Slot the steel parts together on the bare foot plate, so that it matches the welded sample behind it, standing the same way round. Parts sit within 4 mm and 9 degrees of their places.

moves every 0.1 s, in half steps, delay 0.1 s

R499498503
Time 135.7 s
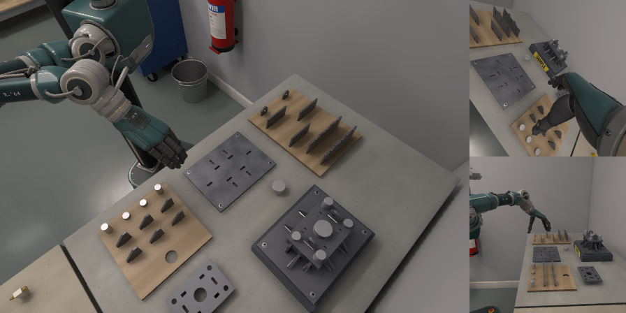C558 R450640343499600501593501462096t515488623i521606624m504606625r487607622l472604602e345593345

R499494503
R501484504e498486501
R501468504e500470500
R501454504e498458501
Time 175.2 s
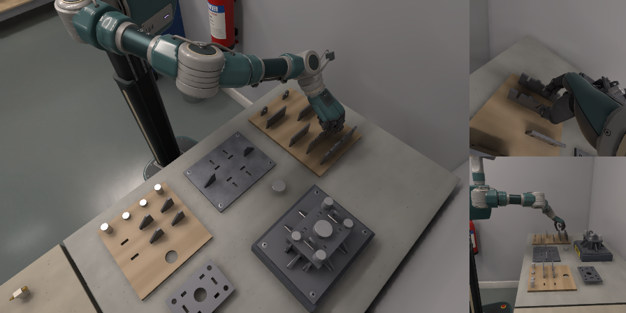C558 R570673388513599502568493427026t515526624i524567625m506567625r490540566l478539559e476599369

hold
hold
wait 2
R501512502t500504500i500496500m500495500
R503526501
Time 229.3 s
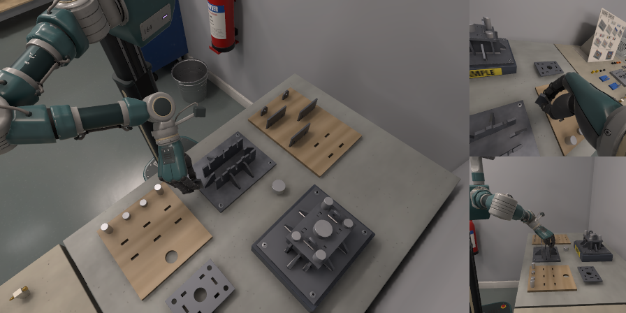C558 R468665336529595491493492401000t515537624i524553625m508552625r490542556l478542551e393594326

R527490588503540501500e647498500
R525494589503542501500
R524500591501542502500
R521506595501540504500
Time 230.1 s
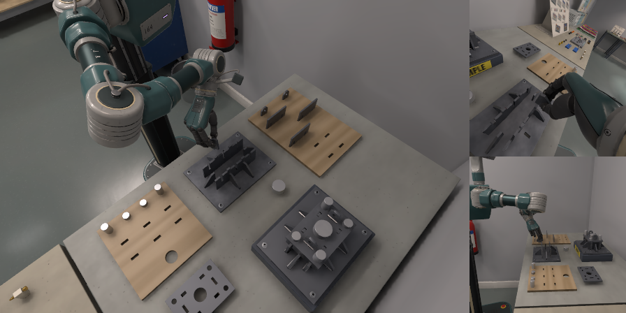C558 R478665367520595477444492417000t515537624i524553625m508552625r490542556l478542551e443597336

R525580559501530502500
R522582530501520502500e581456566
R518570508502510499500e568434555
R517540494499506498500
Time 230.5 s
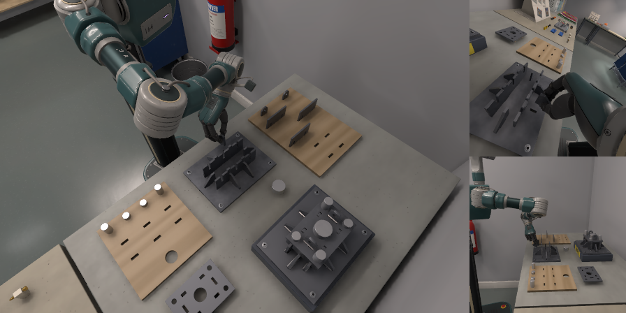C558 R483681378513595473428491432000t515537624i524553625m508552625r490542556l478542551e464596352

R505528496
R502510495
hold
hold
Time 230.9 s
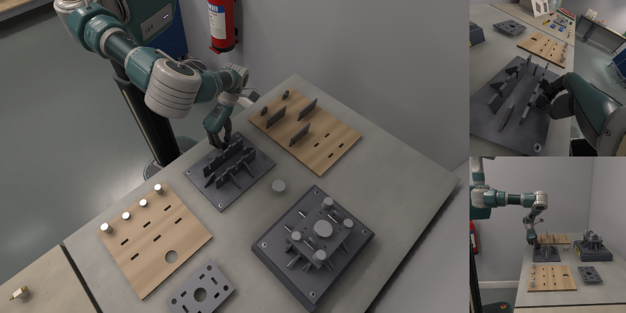C558 R484686377513595473426491433000t516537624i524553625m508552625r490542556l478542551e464598352

hold
hold
hold
hold
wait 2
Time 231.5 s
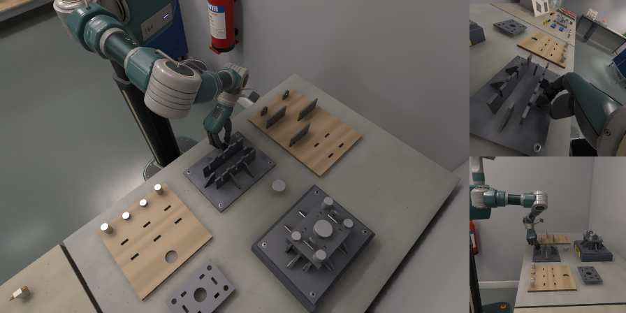C558 R484686377513595473427491433000t516537624i524553625m508552625r490542556l478542551e464598352

R499498503
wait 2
R500500500502498499500
R503500497503496501500
R504502494505496502500
R505502496503498503500
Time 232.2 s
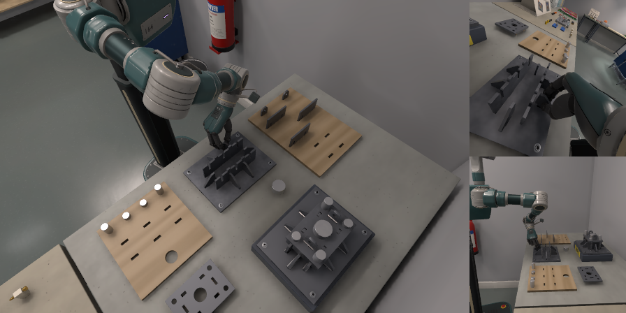C558 R485687377513596476428492431000t516537624i524553625m508552625r490542556l478542551e463598352

R504502499
R500504500501500502500
R498504501
R498504501
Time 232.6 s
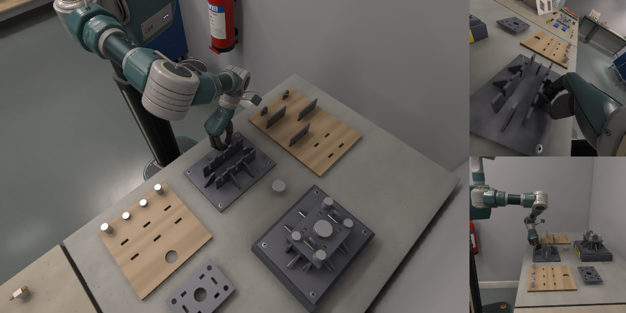C558 R485688376512597477428492431000t516537624i524553625m508552625r490542556l478542551e463598351

R498504501
R499506503
R499508503
R499510503
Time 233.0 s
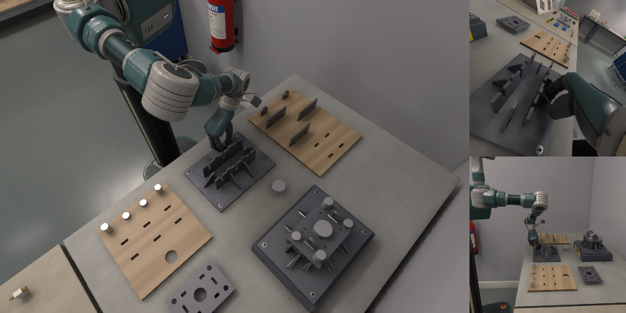C558 R485689376512597477428492431000t516537624i524553625m508552625r490542556l478542551e463599351

R499510503
hold
hold
R499500503t501516494i498493497m498491495r500501500
R499498503t500506498i499498499m499497498
